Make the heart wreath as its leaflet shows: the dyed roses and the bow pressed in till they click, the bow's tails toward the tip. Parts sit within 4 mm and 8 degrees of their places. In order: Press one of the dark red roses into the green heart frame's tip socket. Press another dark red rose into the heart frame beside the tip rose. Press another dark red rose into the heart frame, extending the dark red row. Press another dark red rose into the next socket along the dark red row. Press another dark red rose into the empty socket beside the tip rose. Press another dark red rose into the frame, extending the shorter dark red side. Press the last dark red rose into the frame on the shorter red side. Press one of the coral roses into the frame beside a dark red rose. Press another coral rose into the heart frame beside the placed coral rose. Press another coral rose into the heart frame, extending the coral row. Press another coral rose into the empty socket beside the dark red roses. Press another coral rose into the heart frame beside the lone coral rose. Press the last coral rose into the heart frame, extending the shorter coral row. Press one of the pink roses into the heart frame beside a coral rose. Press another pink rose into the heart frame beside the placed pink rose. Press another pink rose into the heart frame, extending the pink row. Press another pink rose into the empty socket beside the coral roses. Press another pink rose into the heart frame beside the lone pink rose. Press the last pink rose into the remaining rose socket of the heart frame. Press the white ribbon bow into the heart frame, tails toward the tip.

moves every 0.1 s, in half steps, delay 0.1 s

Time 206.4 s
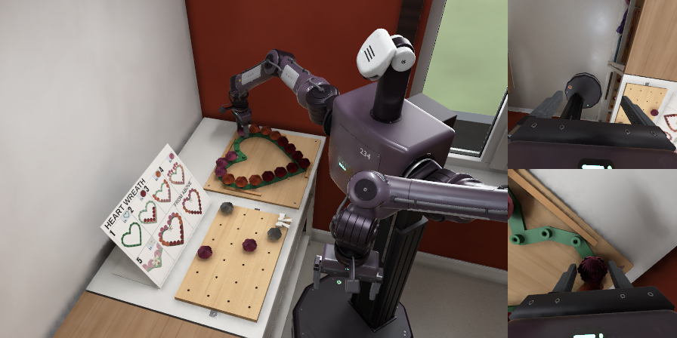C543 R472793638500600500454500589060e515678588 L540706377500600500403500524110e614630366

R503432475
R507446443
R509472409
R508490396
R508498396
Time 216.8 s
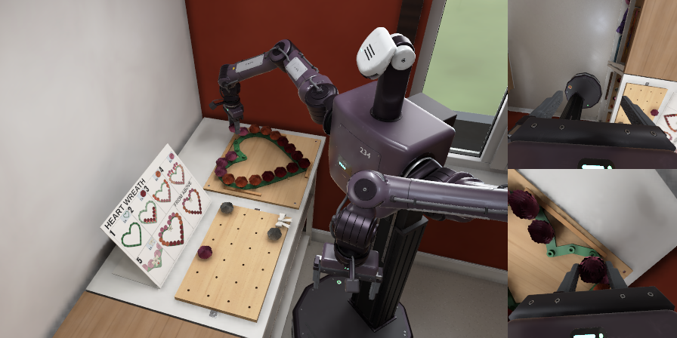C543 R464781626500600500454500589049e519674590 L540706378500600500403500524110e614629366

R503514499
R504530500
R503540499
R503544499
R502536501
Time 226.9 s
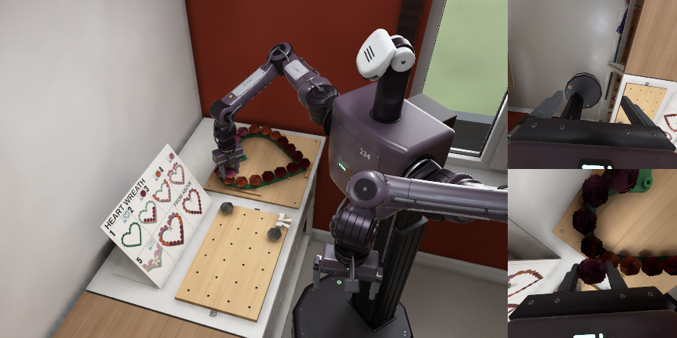C543 R463780559500600500589500546049e520675590 L540706378500600500403500524110e614630366

R513498606e542492512
R511500605e533494508
R510500609
R508498608
R508498606
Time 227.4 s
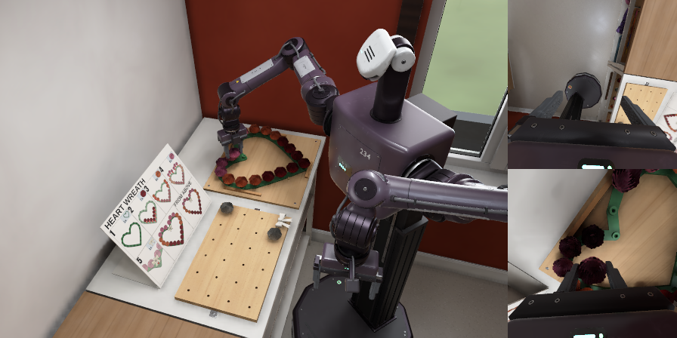C543 R466781589500600500589500546049e529672593 L540706378500600500403500524110e614630366

R505498603
R503498587
R502498567
R502498544
R502498522
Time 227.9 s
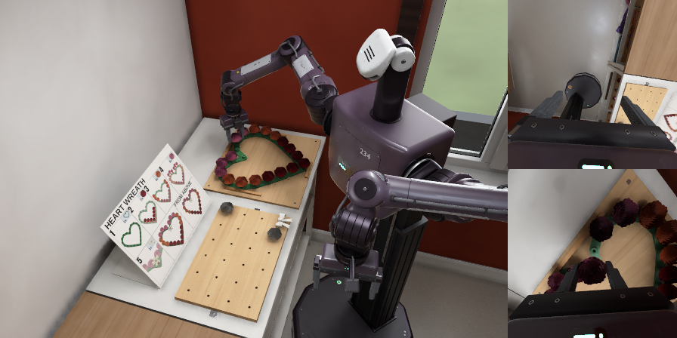C543 R466781611500600500589500546049e527672592 L539706378500600500403500524110e614630366

R503498510
hold
hold
R502498501499498502500
hold
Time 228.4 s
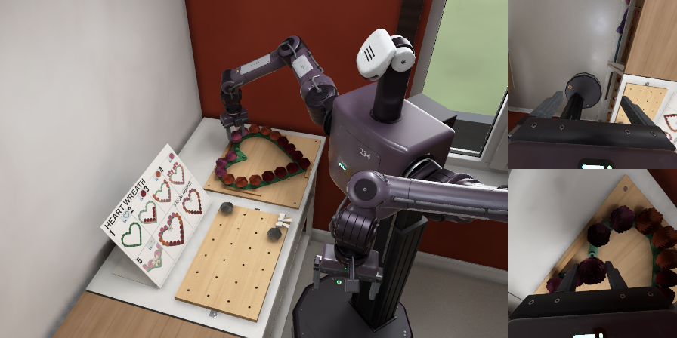C543 R466781613500600500589500546049e527672592 L540706378500600500403500524110e614630366

R503498499500500500500
R503498499
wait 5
R503498497
Re504506501
hold
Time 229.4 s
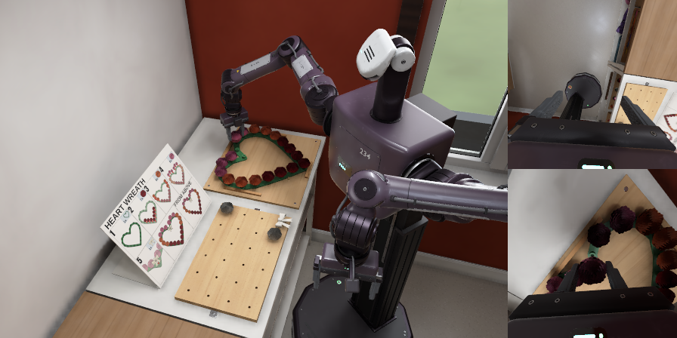C543 R466781612500600500589500546049e527672592 L540706378500600500403500524110e614630366

hold
hold
R503514499
R503530499
R501540498
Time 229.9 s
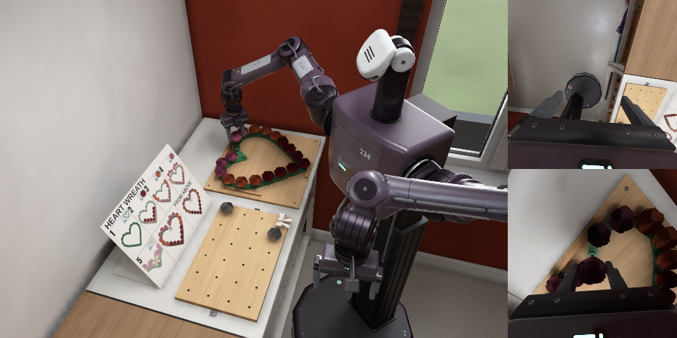C543 R466783612500600500589500546049e525673592 L540706378500600500403500524110e614630366

R500544500
R502536501
R503524499
R504518500
R504518500
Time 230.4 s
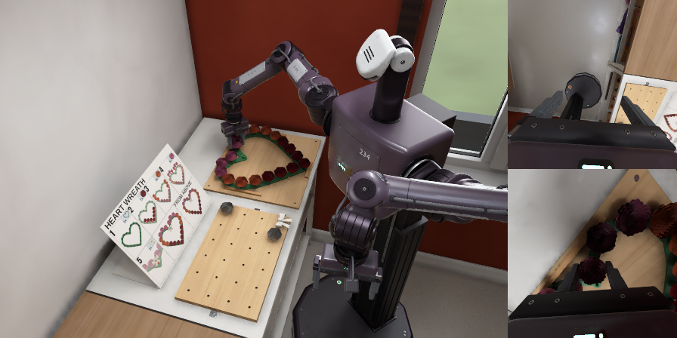C543 R466793613500600500589500546049e520676590 L540706378500600500403500524110e614630366

R501520498
R501518498
R501516498
hold
hold
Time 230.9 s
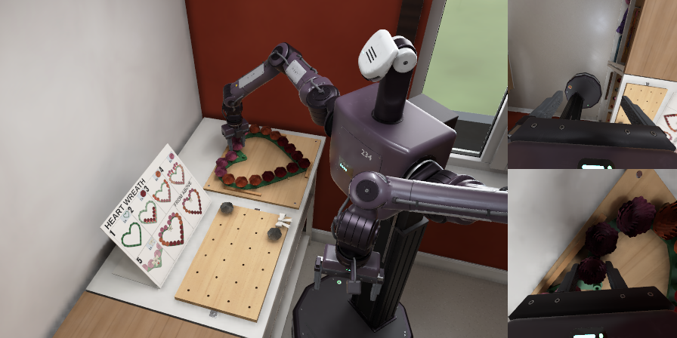C543 R466795612500600501589500546049e518676590 L540706377500600501403500524110e614630366

R501508498500500500510
R501500498500500500511
R501498498
hold
hold
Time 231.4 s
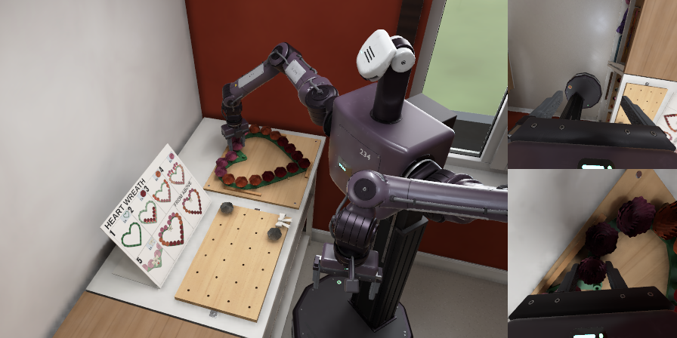C543 R466795612501600501589499546050e519676590 L539706378500600500403500524110e614630366

hold
R504496500
R504494500499500502509
R503484499
R503468497
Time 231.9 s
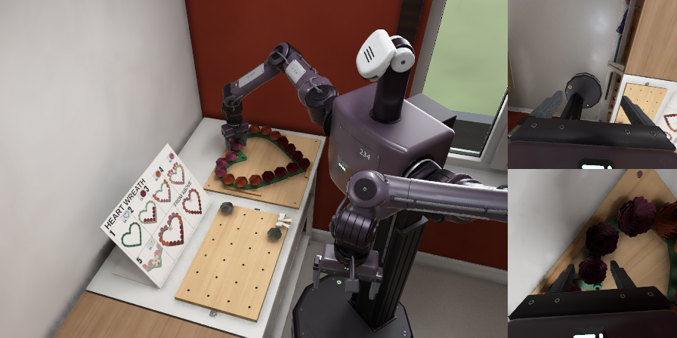C543 R466794612500600500589500546069e520675590 L540706378500600500403500524110e614630366

R505446491e534488511
R510430478498498499500e545486511
R525448447498492499500e548482510
R538474418501484498500e548482508
R539488404500480500500e541484505
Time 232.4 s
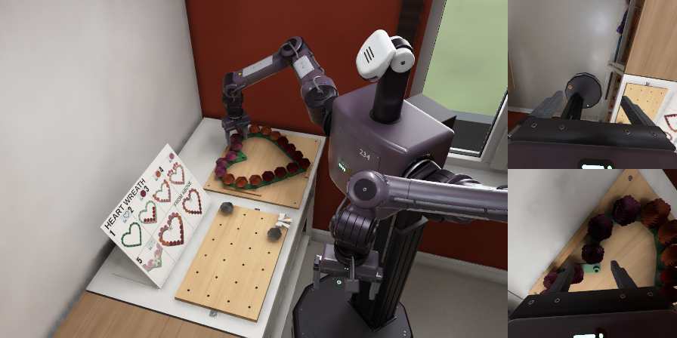C543 R469781604500600500587500550069e533671593 L540706378500600500403500524110e614630366

R542498403500480500500e531492503
R541500404500480500500e523494502
R542500403498478499500e513494501
R544500403498480499500e511498500
R544500403500480500500e502500501
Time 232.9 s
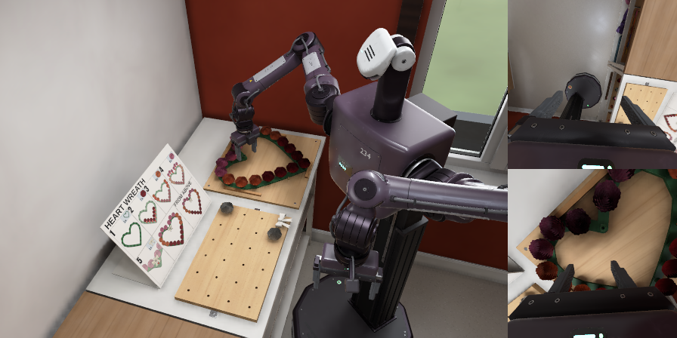C543 R480781577500600500575500566069e539669594 L540706378500600500403500524110e614630366

R541500404500480500500e492502499
R541502404498478499500e479500498
R542504403498478499500e473510498
R540502402500480500500e460512498
R541506404500480500500e443520493
